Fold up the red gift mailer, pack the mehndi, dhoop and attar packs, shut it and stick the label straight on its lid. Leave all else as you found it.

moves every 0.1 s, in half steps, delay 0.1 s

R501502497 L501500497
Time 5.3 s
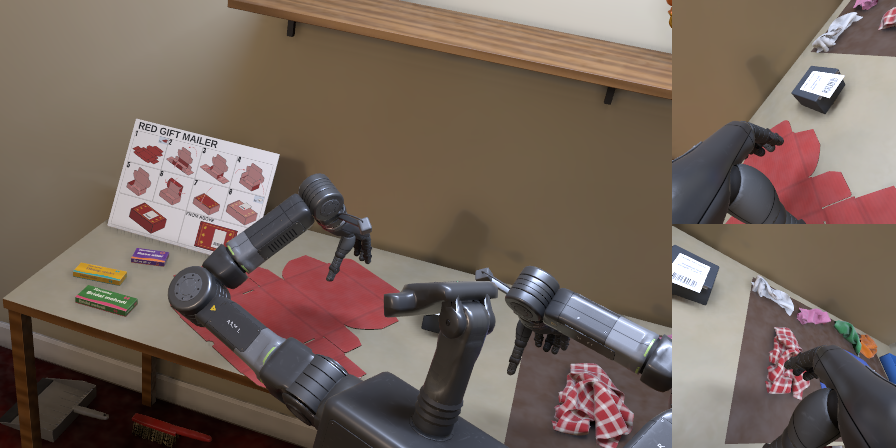C528 R616718551500600500565500576096t515488623i521606624m504606625r487607622l472604602e660678481 L531718614500600500435500424096t515512623i521394624m504394625r487393622l472396602e459717569

R501496497 L501496497
R500484496e497490499 L500484496e492474491
R500470496502500499500e495476496 L499470494502500499500e486448481
R499458494e492462491 L500456496e478416472
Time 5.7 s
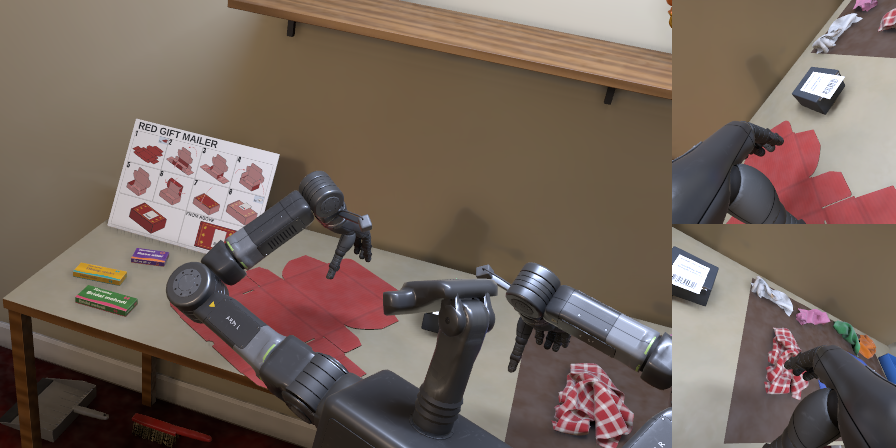C528 R615713551501600500565499576096t515488623i521606624m504606625r487607622l472604602e660675481 L531713614501600500435501424096t515512623i521394624m504394625r487393622l472396602e457710567

R500452496e491458489 L498450497e478394464
R501446497e489456490 L501444497e484392467
R502452499e490460492 L502450499e491414478
R502462499e493462493 L503460501e493434485
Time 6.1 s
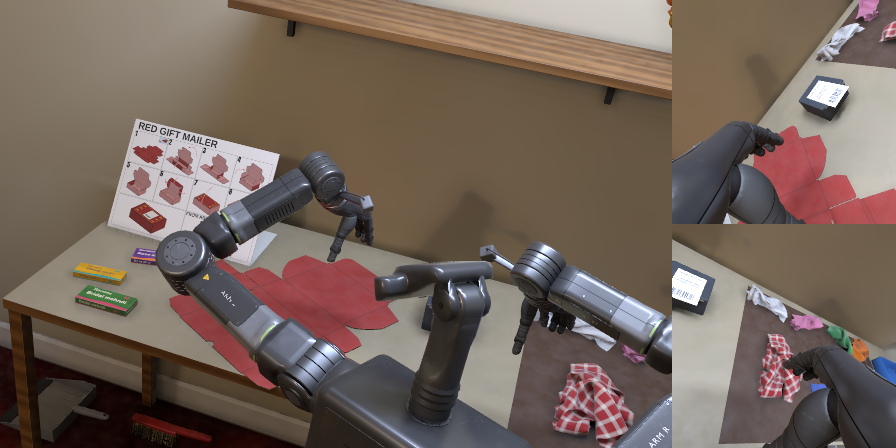C528 R615703550501600500565499576096t515488623i521606624m504606625r487607622l472604602e657666479 L530703613501600501435501424096t515512623i521394624m504394625r487393622l472396602e453689560

R502466499e493462493 L502466499e494442490
R502460499e492458491 L502458499e494434487
R502458499e493458493 L502458499e497434488
R502462499e494462494 L503460498e496440490
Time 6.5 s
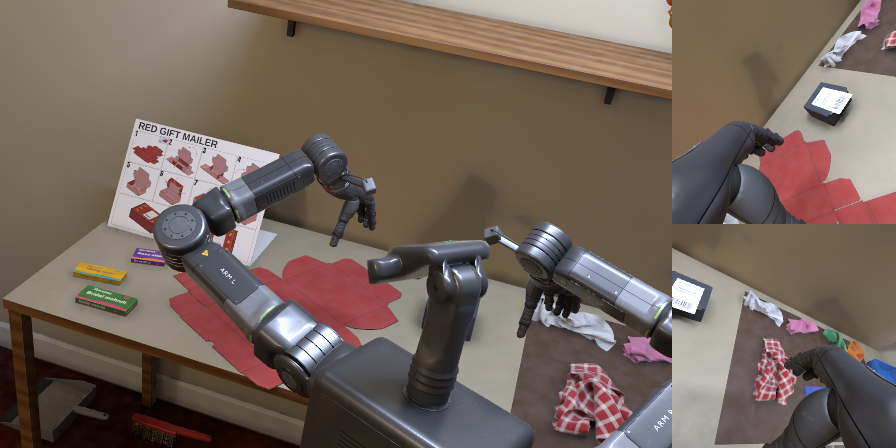C528 R615694551501600500565499576096t515488623i521606624m504606625r487607622l472604602e656658477 L530694614501600500435501424096t515512623i521394624m504394625r487393622l472396602e452675557

R502462499e494460494 L503460498e497442492
R502462499e496458493 L502460499e499442494
R503462498e496458493 L503460501e499440494
R504462500e497458495 L503460501e500442496
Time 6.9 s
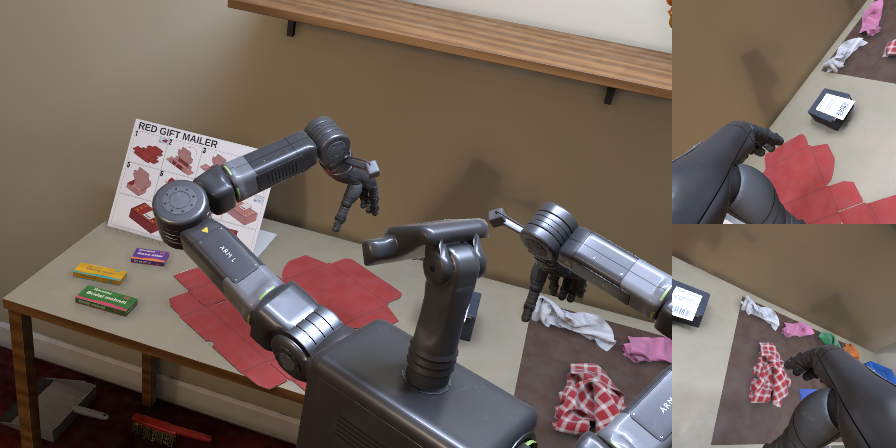C528 R615685551501600500565499576096t515488623i521606624m504606625r487607622l472604602e655649476 L531685614501600500435501424096t515512623i521394624m504394625r487393622l472396602e452662556

R503468501e498462497 L503468501e499448498
R503480501e499472498 L503480501e500464500
R502494499498500501500 L502494499498500501500e501484502
hold
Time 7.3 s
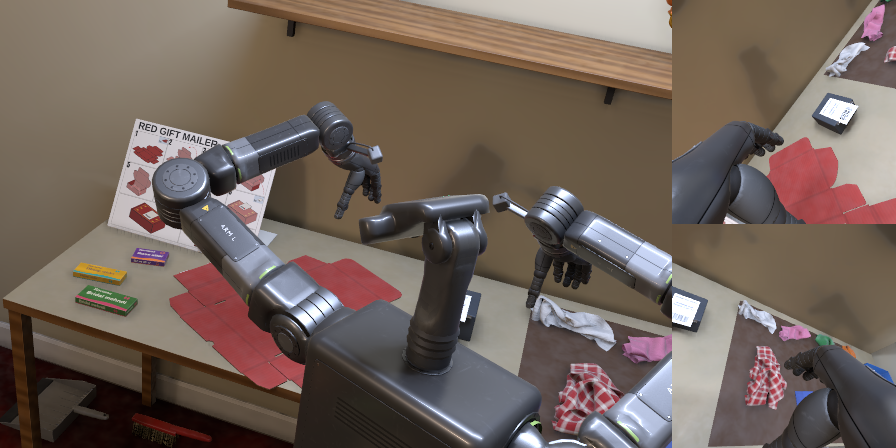C528 R616680551500600500565500576096t515488623i521606624m504606625r487607622l472604602e654643475 L531681614500600500435500424096t515512623i521394624m504394625r487393622l472396602e451654556

R502500499
hold
hold
hold
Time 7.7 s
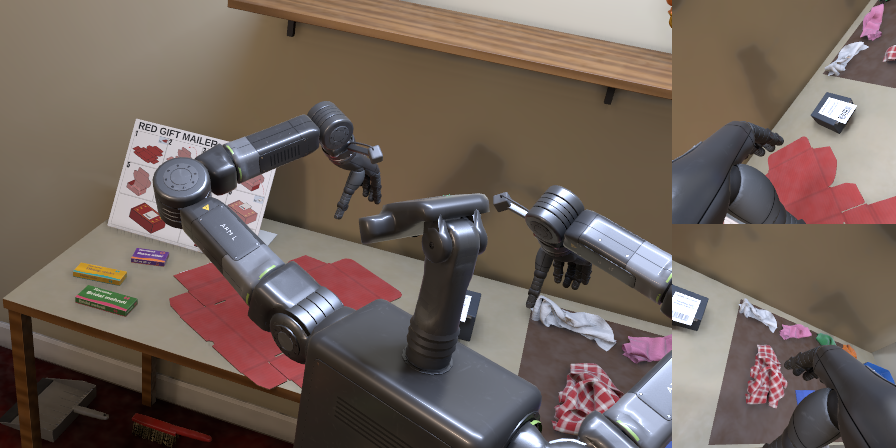C528 R616680551500600499565500576096t515488623i521606624m504606625r487607622l472604602e654643476 L531681614501600500435500424096t515512623i521394624m504394625r487393622l472396602e451655556

B499502500
B498506499
B497512499
B496517499
B494521498
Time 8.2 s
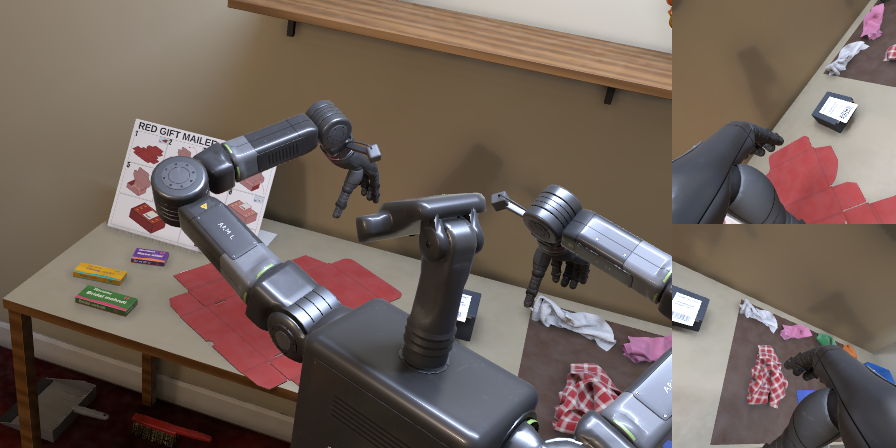C528 R613680552500600500565500576096t515488623i521606624m504606625r487607622l472604602e650643477 L529680615500600500435500424096t515512623i521394624m504394625r487393622l472396602e448655558

B493526497
B492531497
B491534497
B490538496
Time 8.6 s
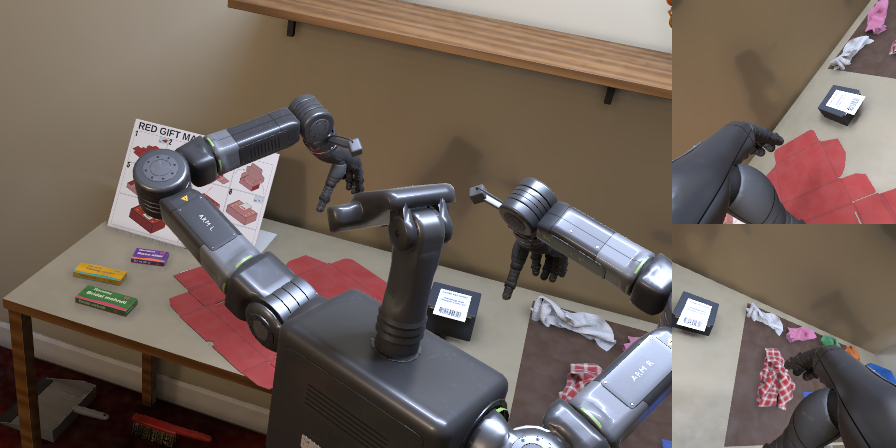C528 R603680557500600500566500575096t515488623i521606624m504606625r487607622l472604602e639643482 L519681621500600500434500425096t515512623i521394624m504394625r487393622l472396602e437655564

B489542496
B488546496
B487550495
B486553494
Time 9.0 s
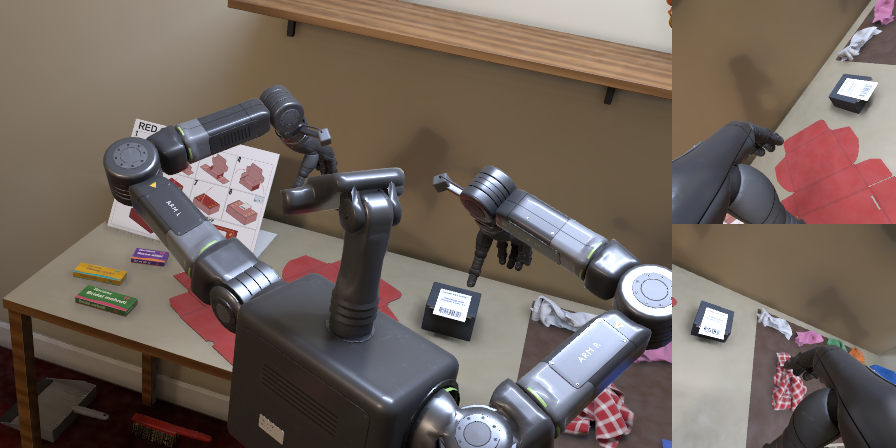C528 R587680565500600500567500575096t515488623i521606624m504606625r487607622l472604602e621643490 L503680630500600500433500425096t515512623i521394624m504394625r487393622l472396602e420655575

B485555495
B485557495
B485559494
B484561494
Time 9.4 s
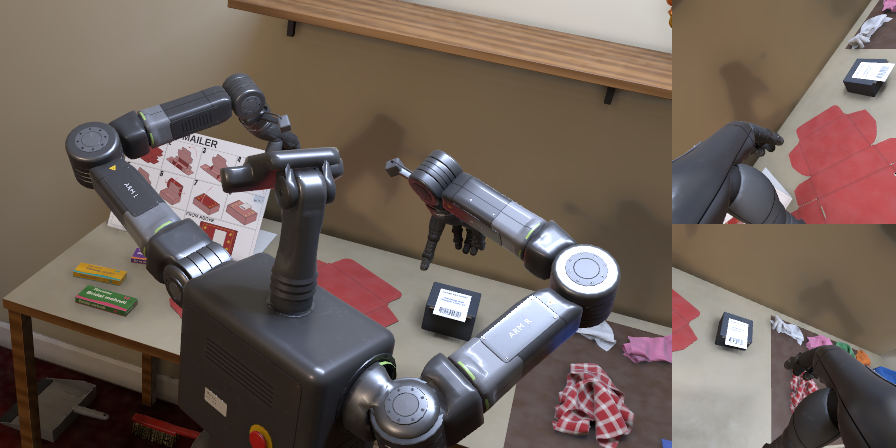C528 R566680575500600500568500573096t515488623i521606624m504606625r487607622l472604602e598643500 L484680641500600500432500427096t515512623i521394624m504394625r487393622l472396602e399655588

B484561494
B483564494
B483563494
B483564494
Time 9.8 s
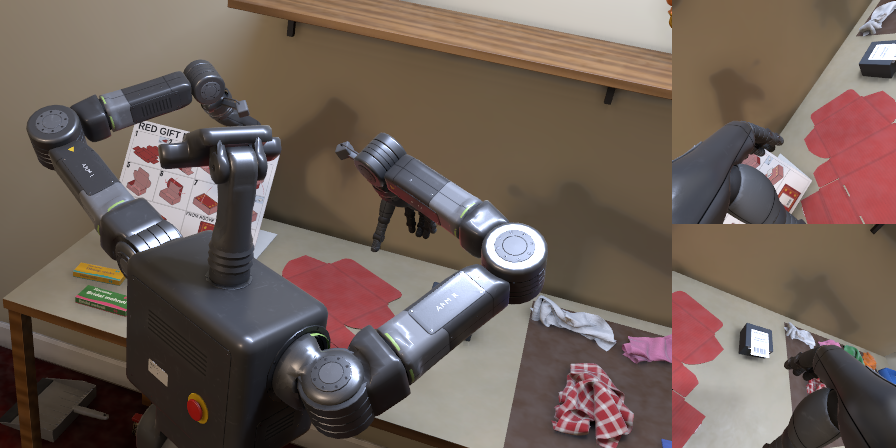C528 R543680587500600500569500572096t515488623i521606624m504606625r487607622l472604602e574643511 L462681655500600500431500428096t515512623i521394624m504394625r487393622l472396602e376655603

B484562494
B484561494
B484560494
B484559494
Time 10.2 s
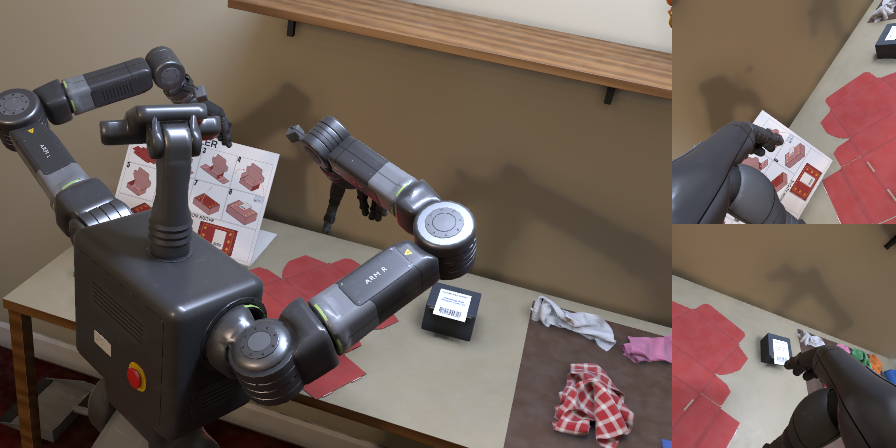C528 R521680599500600500571500571096t515488623i521606624m504606625r487607622l472604602e551643522 L441681668500600500429500429096t515512623i521394624m504394625r487393622l472396602e354655618

B485557495
B486555495
B487552495
B487549495
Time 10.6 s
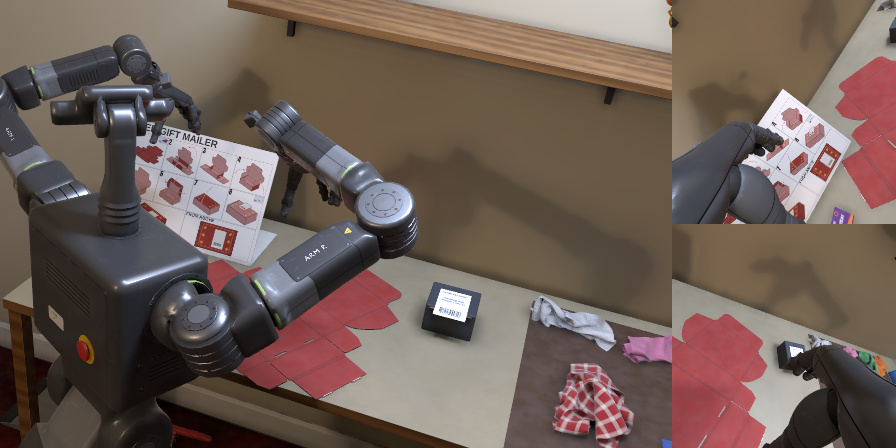C528 R500680611500600499572500570096t515488623i521606624m504606625r487607622l472604602e530643533 L421681681501600500428500430096t515512623i521394624m504394625r487393622l472396602e335655631

B488546495
B489541496
B490538496
L503500498 B491533497
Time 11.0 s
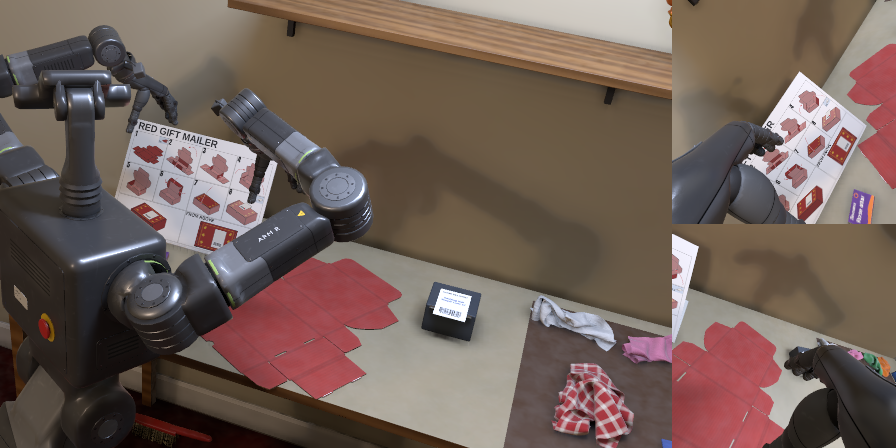C528 R484680620500600499573500569096t515488623i521606624m504606625r487607622l472604602e514643541 L407681691501600500427500431096t515512623i521394624m504394625r487393622l472396602e320654642

B492529497
B493524498
B495520498
B496515499
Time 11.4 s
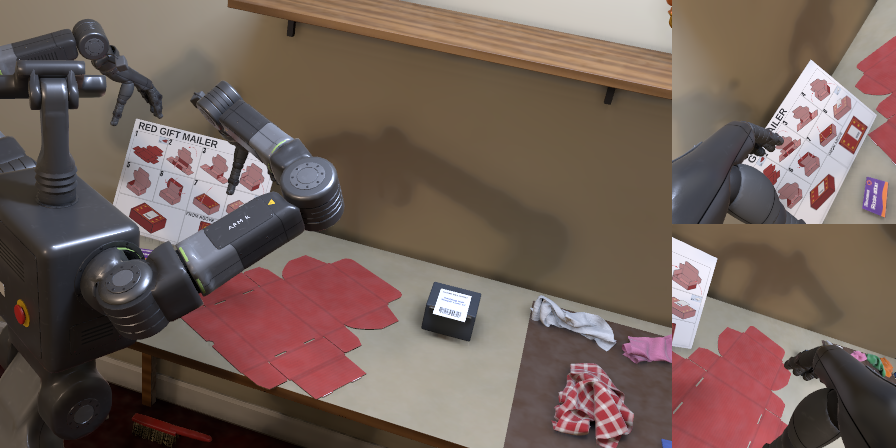C528 R474680626500600499573500568096t515488623i521606624m504606625r487607622l472604602e504643546 L397681698501600500427500432096t515512623i521394624m504394625r487393622l472396602e311654649

B497510499
B498505499
hold
hold
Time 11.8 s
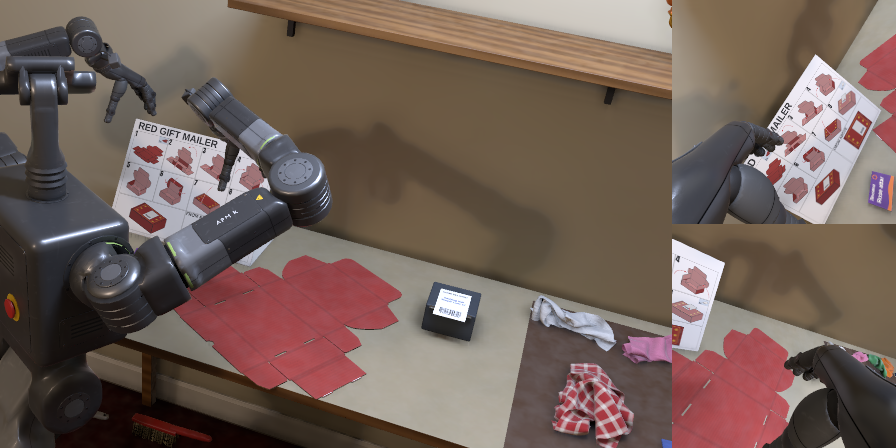C528 R472680627500600500573500568096t515488623i521606624m504606625r487607622l472604602e501643548 L395680700501600500427500432096t515512623i521394624m504394625r487393622l472396602e309654651

hold
hold
hold
hold
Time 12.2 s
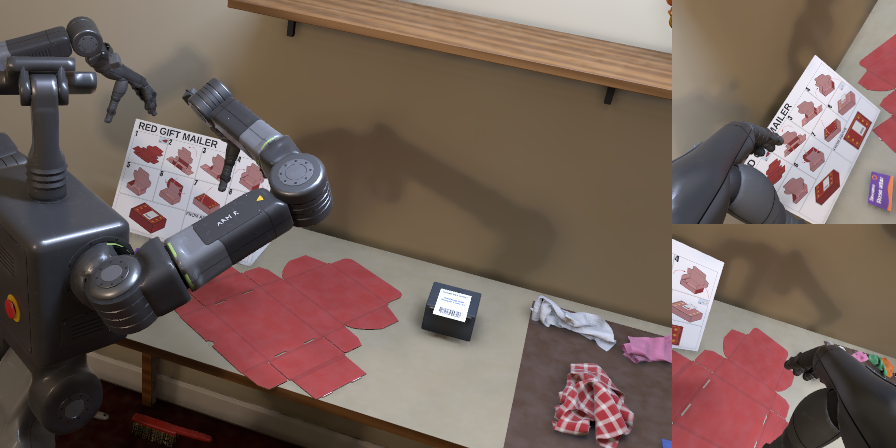C528 R472680627500600499573500568096t515488623i521606624m504606625r487607622l472604602e501643548 L395681700500600500427500432096t515512623i521394624m504394625r487393622l472396602e309654651

hold
hold
Li499500500m500508500r500503501
Li497500500m500530494r500525500l501510505
Li495500500m501552474r501555484l504540505
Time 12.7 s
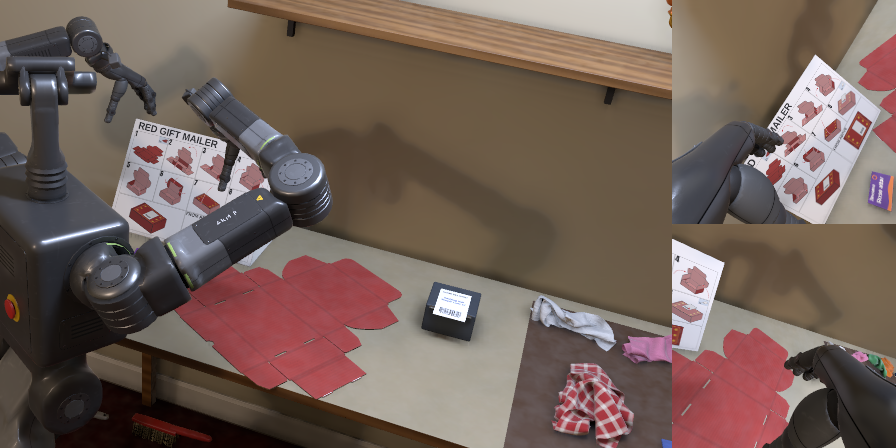C528 R472680627500600500573500568096t515488623i521606624m504606625r487607622l472604602e501643548 L395681700500600500427500432096t515512623i520394624m504407624r487402623l472398604e309654651

Li495500500m502550454r502557458l507562483
Lm502528458r502535448l506550456
Lm501508477r501511464l503522457
Lm500501493r501501485l500501478
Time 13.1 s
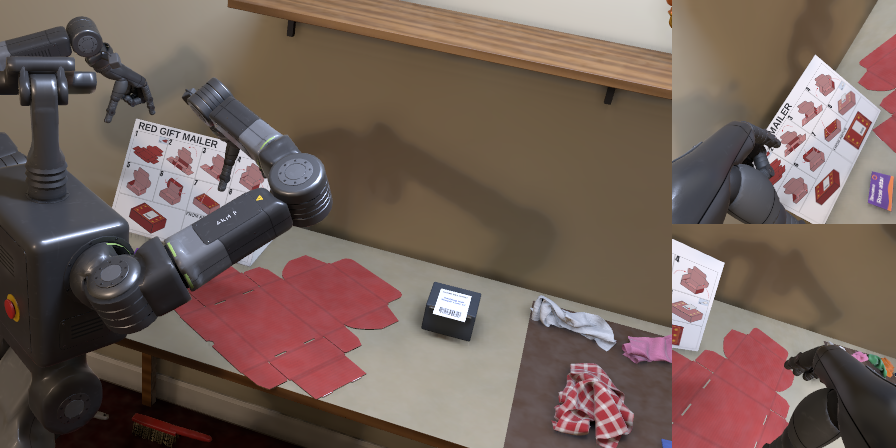C528 R472680627500600500573500568096t515488623i521606624m504606625r487607622l472604602e501643548 L395681700500600500427500432072t515512623i515395624m506456576r490460570l479463568e309654651

Lm500500498l500499494
Ll501500498
Lr500500499l501500498
hold
Ll500500498
hold
Ll500500499
Ri499500500m500495500r500499500
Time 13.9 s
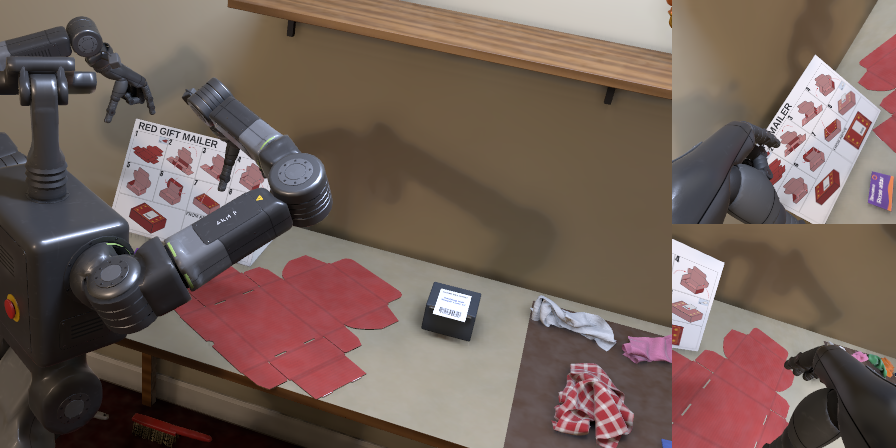C528 R472680627500600500573500568096t515488623i521606624m504606625r487607622l472604602e501643548 L395681700500600500427500432072t515512623i515395624m506456574r490460566l479462560e309654651

Ri497500500m500471496r500482501l500495503
Ri495500500m501447477r501452490l503467506
Rm502449460r502439461l507440489
Ri497500500m502471457r502458450l507444459
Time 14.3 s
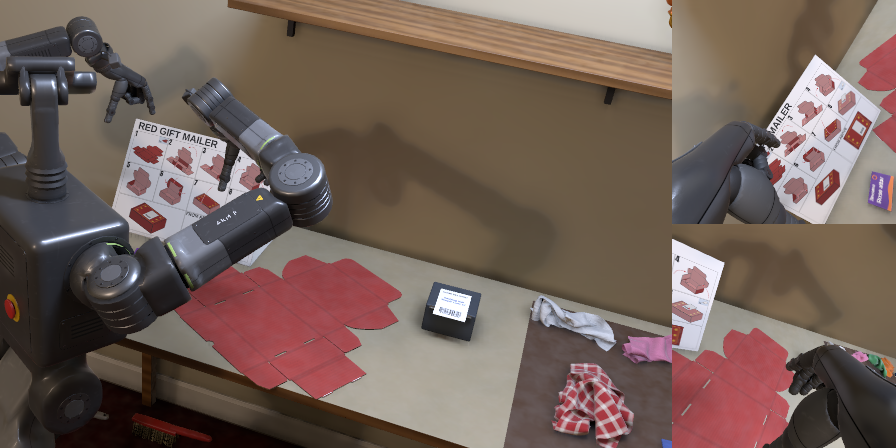C528 R472680627500600500573500568076t515488623i517604624m505553602r488555608l476566607e501643548 L395681700500600500427500432072t515512623i515395624m506456574r490460566l479461560e309654651

Rm501491473l502473455
Rm500499490r501498482l501496474
Rm500499497
Rr500500498l501500498
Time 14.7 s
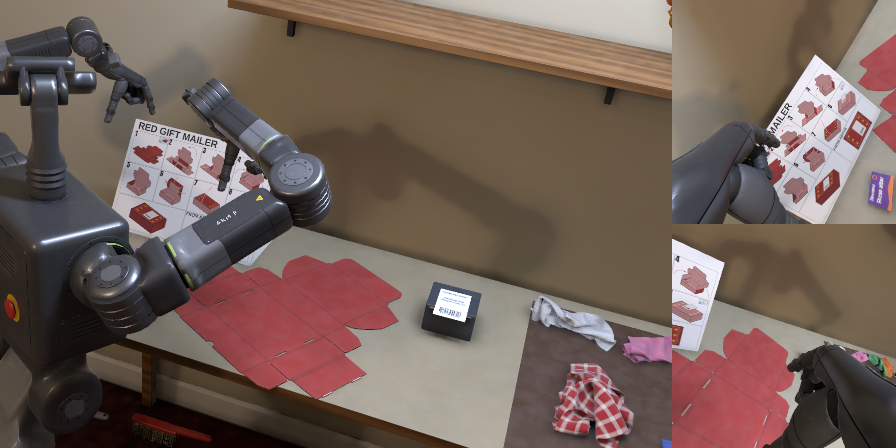C528 R472680627500600500573500568072t515488623i515605624m506544575r490540568l479538563e501643548 L395681700500600500427500432072t515512623i515395624m506456574r490460566l479461560e309654651

Rr500500498
Rl500500498
Rl500500498
hold
Rl500500499
L498506501
L493516507497504499500
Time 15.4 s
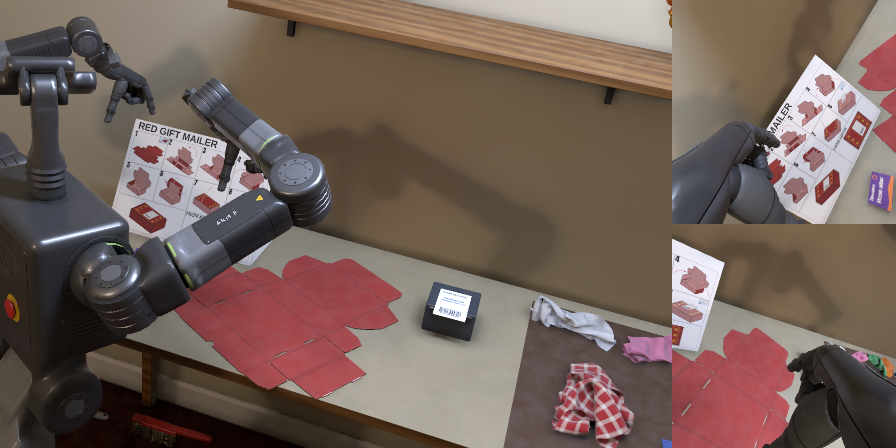C528 R472680627500600500573500568072t515488623i515605624m506543575r490540566l479539560e501643548 L395681700500600500427500432072t515512623i515395624m506456574r490460566l479461560e309655651

L485532514494508499500
L481548519494512499500e495548510
L483566522493518500500e496560512
L489580521492524498500e500574514
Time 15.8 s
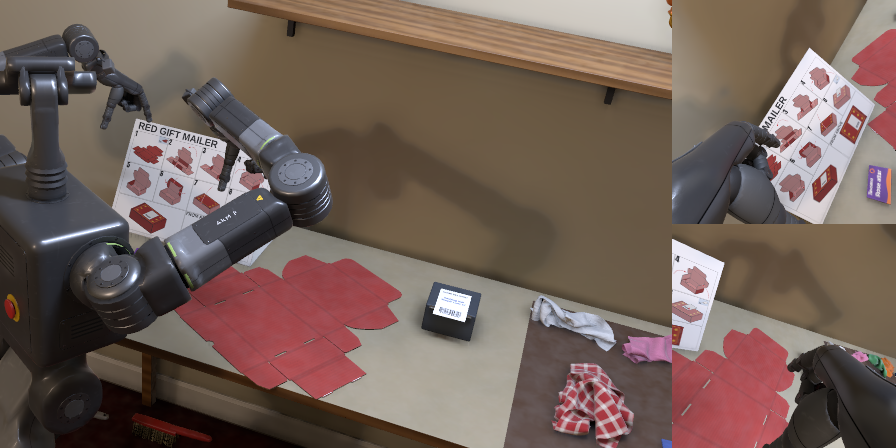C528 R472680627500600500573500568072t515488623i515605624m506543575r490540566l479539560e501643548 L391690704501600495421498439072t515512623i515395624m506456574r490460566l479461560e308665653

L499596517491530496500e511588521
L515610509491538496500e521600522
L535618499492544495500e538602526
L561618488494552494500e556602529
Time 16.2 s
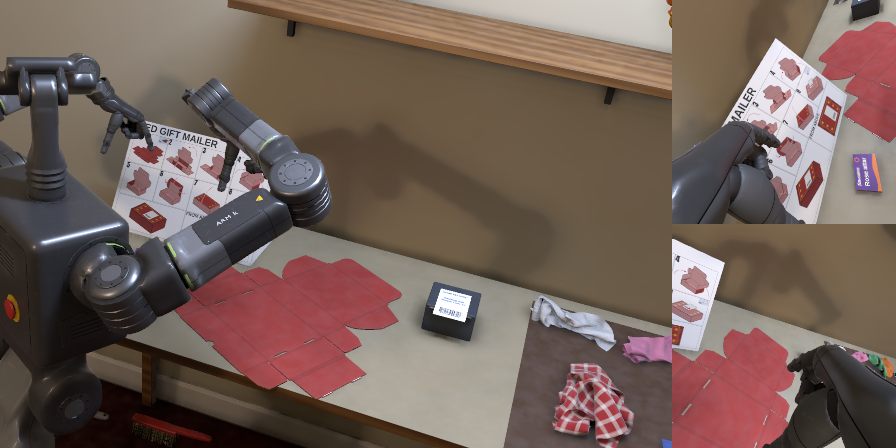C528 R472680627500600500573500568072t515488623i515605624m506543575r490540566l479539560e501643548 L394712706502599488408497462072t515512623i515395624m506456574r490460566l479461560e312685657

L581618475497558492500e570596529
L600606464501562490500e581584527
L608592454503562489500e589570525
L614578445507562489500e594558522
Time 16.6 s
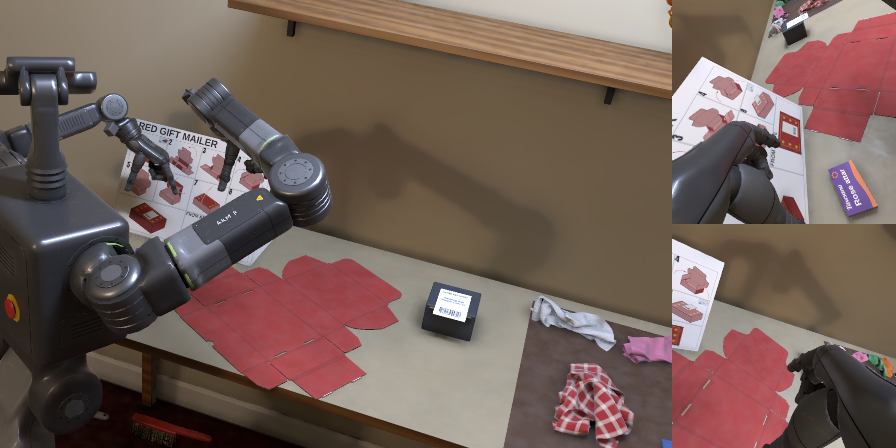C528 R472680627500600499573500568072t515488623i515605624m506543575r490540566l479539560e501643548 L413735699502599486400503505072t515512623i515395624m506456574r490460566l479461560e329703663

L614564441509562487500e595546516
L605548441510556489500e587532511
L594538443510550489500e581524508
L577526450510542489500e567516505
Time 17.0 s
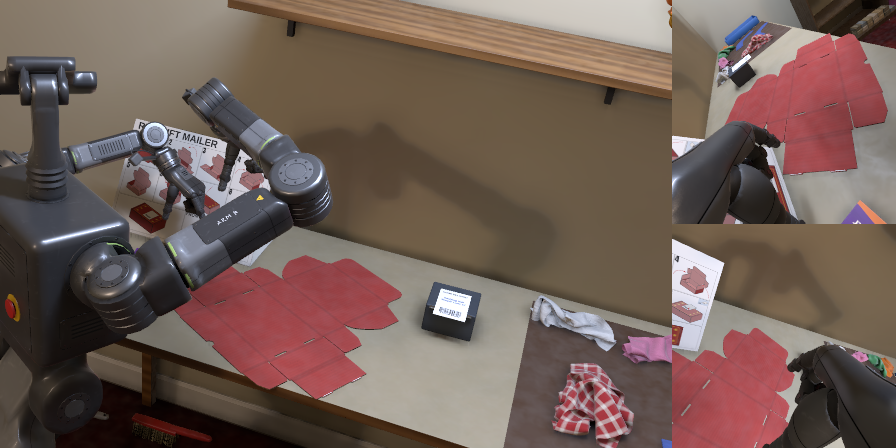C528 R472680627500600499573500568072t515488623i515605624m506543575r490540566l479539560e501643548 L436746687505599491412509546072t515512623i515395624m506456574r490460566l479461560e349711666

L557518460509532492500e550510501
L535510473506520494500e532504501
L518506487
L506502494500502500500
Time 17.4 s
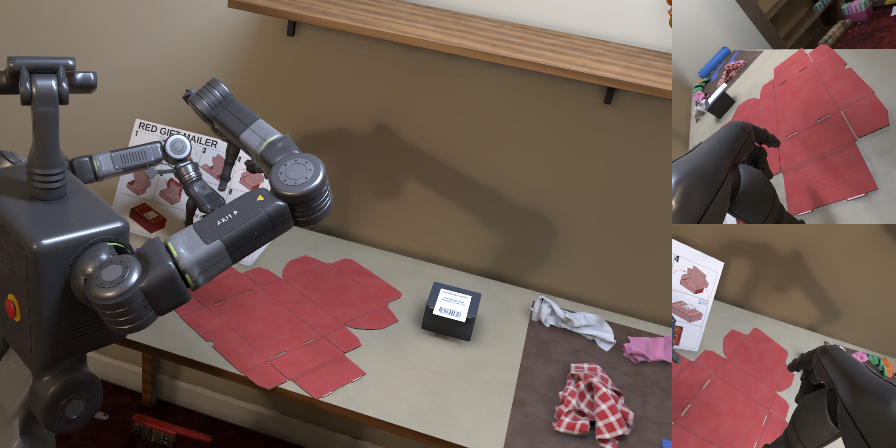C528 R472680627500600499573500568072t515488623i515605624m506543575r490540566l479539560e501643548 L445748681508599493421511560072t515512623i515395624m506456574r490460566l479461560e357712666

hold
L499500498
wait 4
L501502497
hold
hold
hold
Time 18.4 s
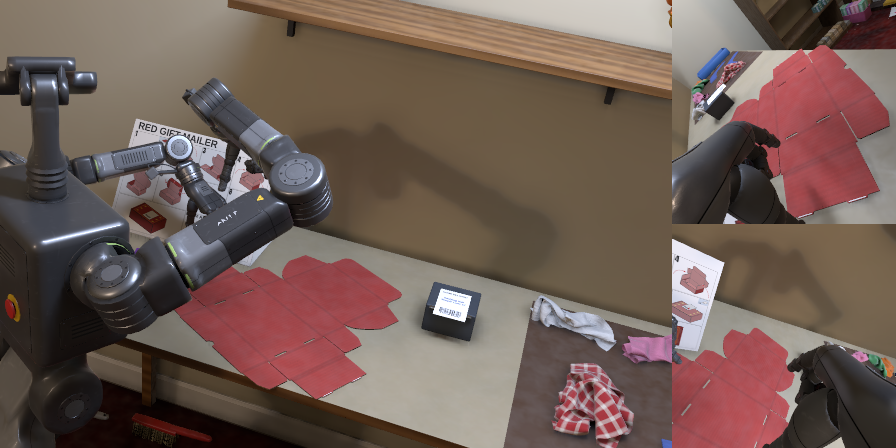C528 R472680627500600500573500568072t515488623i515605624m506543575r490540566l479539560e501643548 L445748681508599493421510560072t515512623i515395624m506456574r490460566l479461560e357712667

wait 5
R499504498
R494508499499498506500
R486512500497494511500
R478516499499490517500e508510495
R471522499499488522500e510512494
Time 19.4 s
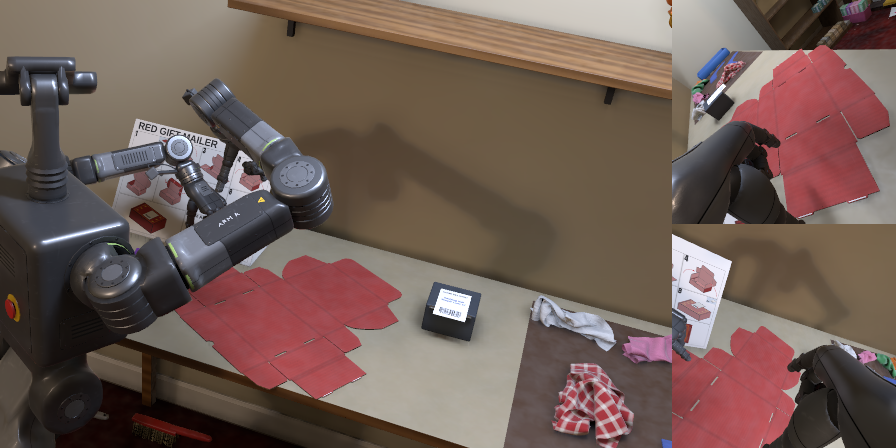C528 R468683628491600498569508572072t515488623i515605624m506543575r490540566l479539560e502645548 L445748681508599493421510560072t515512623i515395624m506456574r490460566l479461560e357712667

R466526498498486527500e511518495
R458524500498484534500e514524496
R448522500499482540500e516528495
R442518498503482546500e516530492
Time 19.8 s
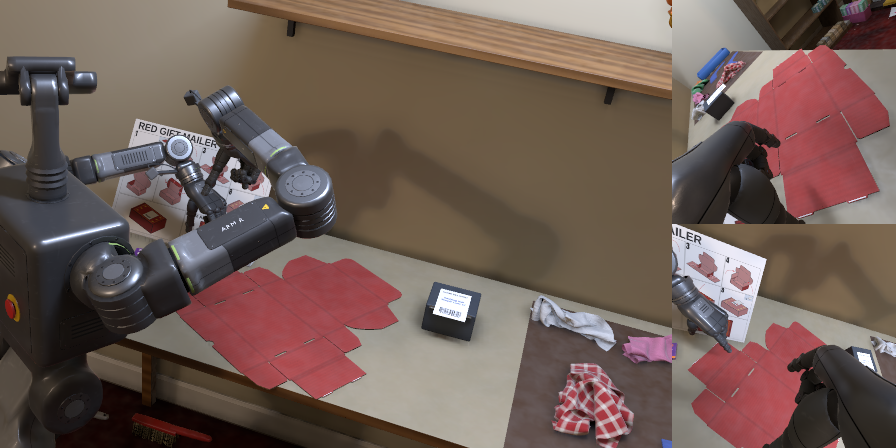C528 R459687628470595495558523578072t515488623i515605624m506543575r490540566l479539560e505649547 L445748681508599493421510560072t515512623i515395624m506456574r490460566l479461560e357712666

R437512497504482552500e520536487
R435500498506484558500e518538491
R433488499507486564500e520546490
R437474501510488569500e521546485
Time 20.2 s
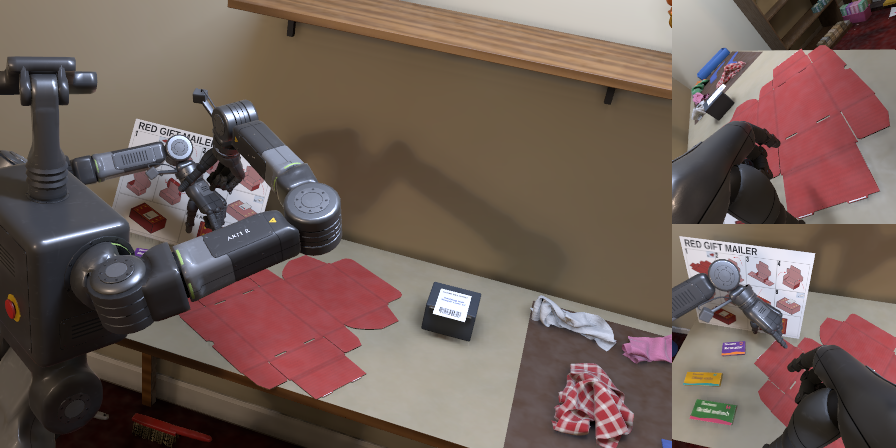C528 R444686628435575493535539585072t515488623i515605624m506543575r490540566l479539560e509657545 L445748681508599493421510560072t515512623i515395624m506456574r490460566l479461560e357712667

R446460503513492574500e520550483
R460444508515500578500e521554480
R481434514515508580500e520560478
R507420522517516584500e517556475
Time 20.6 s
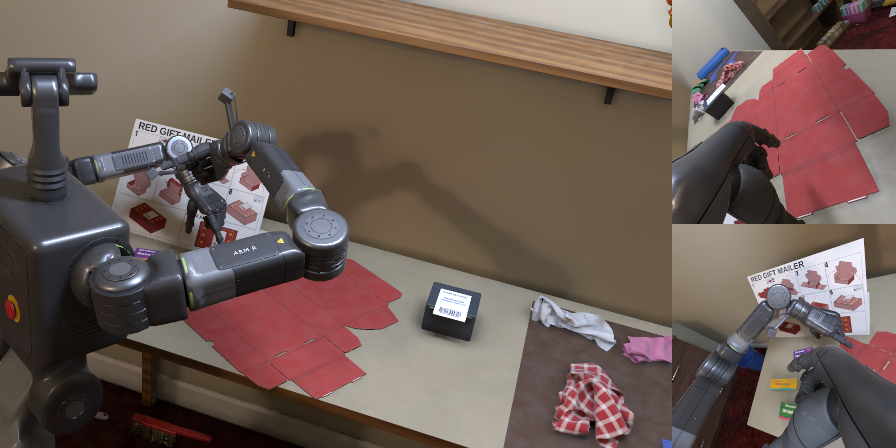C528 R434673631405530498511542590072t515488623i515605624m506543575r490540566l479539560e513668541 L445748681508599493421510560072t515512623i515395624m506456574r490460566l479461560e357712667

R534424528514524583500e515558474
R563426536513532584500e514562470
R592438542510540584500e511564469
R615458544504548582500e506564475
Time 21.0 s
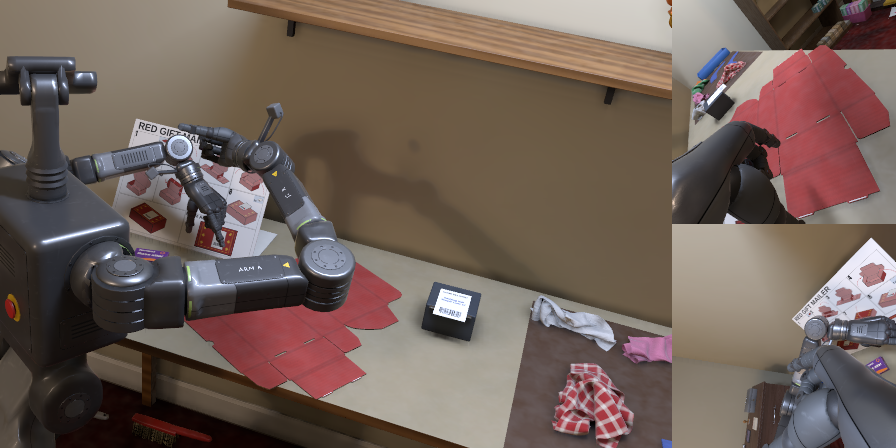C528 R449653641410464524509539592072t515488623i515605624m506543575r490540566l479539560e515680535 L445749681508599493421510560072t515512623i515395624m506456574r490460566l479461560e357713667

R627476545498552579500e502562477
R630500542493554575500
R628524538487554570500e494562490
R617542533482550570500e487562501
